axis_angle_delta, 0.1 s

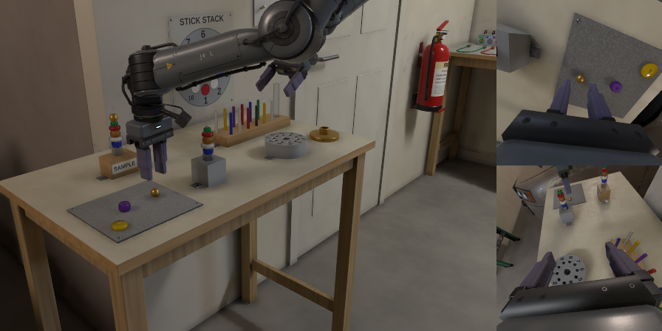R 442 -75 171, 17 81 -57, 98 -21 0, 94. L 505 374 63, 1 -1 -100, 6 100 -1, 34. Base. Camera -189 1100 469, 48 -79 -37, -85 -52 -1

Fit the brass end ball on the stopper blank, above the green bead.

right position: 0.0 0.0 0.0
left position: -0.1 0.2 -1.4; rotation: 0.08 0.13 0.99 4.6
